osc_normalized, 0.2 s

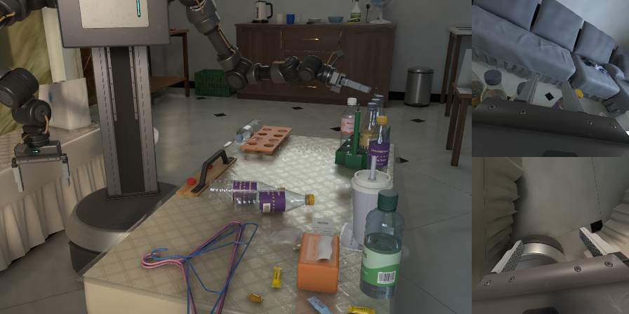R 474 -231 100, 0 0 -100, 0 -100 0, 110. L 360 809 289, 61 74 -28, 79 -57 21, 46. Base. Camera 1704 27 584, -92 22 -34, 24 97 -1

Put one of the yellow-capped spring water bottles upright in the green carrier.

[0.000, 0.000, 0.000, 0.000, 0.000, 0.000, -1.00, 0.204, -0.210, -0.067, -0.153, 0.065, -0.009, 0.16, 0.000, 0.000, 0.000]
